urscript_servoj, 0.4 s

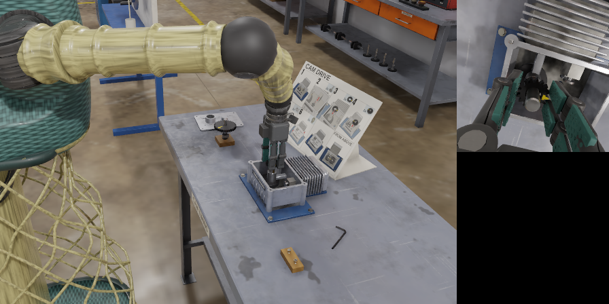R joints 103 33 51 102 -85 -56 -120, 726 -135 976, 1 1 -100, 7 -100 -1, 40. Torso joints 846. Base. Camera 260 -1306 1757, 22 83 -52, 97 -25 3
servoj([1.7923, 0.5769, 0.8858, 1.7829, -1.4891, -0.9765, -2.0998])
rq_move(163)
set_torso([0.846])
set_base([0.000, 0.000, 0.0000])

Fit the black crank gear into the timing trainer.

servoj([1.7717, 0.5653, 0.8708, 1.7694, -1.5028, -0.9531, -2.0947])
rq_move(185)
set_base([0.000, 0.000, -0.0001])
